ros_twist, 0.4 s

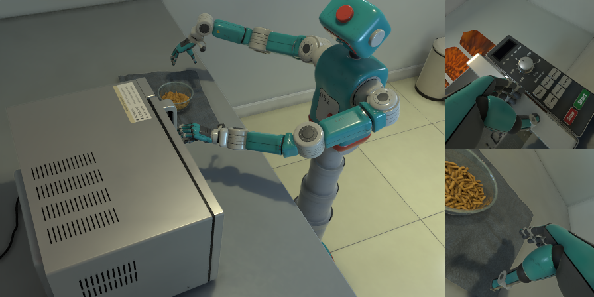R 315 -499 100, -7 2 -100, 91 -41 -7, 63, tips 10 -8 81, 14 70 82, 3 70 83, -9 70 80, -19 69 67. L 506 -127 130, 68 -44 -59, -49 32 -81, 32, tips 10 -10 82, 14 -52 83, 3 -52 82, -7 -49 79, -17 -51 72. Camera 944 762 1079, -39 -59 -71, -87 49 6

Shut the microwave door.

right_twist: {linear: {x: 0.010, y: -0.002, z: -0.003}, angular: {x: 0.00, y: 0.01, z: 0.00}}
right_gripper: {position: 0.063}
right_thumb: {thumb_x: 0.000, thumb_y: 0.000, thumb_z: 0.000}
right_index: {index_x: 0.000, index_y: 0.000, index_z: 0.000}
right_middle: {middle_x: 0.000, middle_y: 0.000, middle_z: 0.000}
right_ring: {ring_x: 0.000, ring_y: 0.000, ring_z: 0.000}
right_little: {little_x: 0.000, little_y: 0.000, little_z: 0.000}
left_twist: {linear: {x: -0.018, y: 0.006, z: -0.004}, angular: {x: -0.01, y: 0.00, z: 0.02}}
left_gripper: {position: 0.032}
left_thumb: {thumb_x: 0.000, thumb_y: 0.000, thumb_z: 0.000}
left_index: {index_x: 0.000, index_y: 0.000, index_z: 0.000}
left_middle: {middle_x: 0.000, middle_y: 0.000, middle_z: 0.000}
left_ring: {ring_x: -0.004, ring_y: -0.007, ring_z: 0.003}
left_little: {little_x: 0.000, little_y: -0.009, little_z: 0.000}
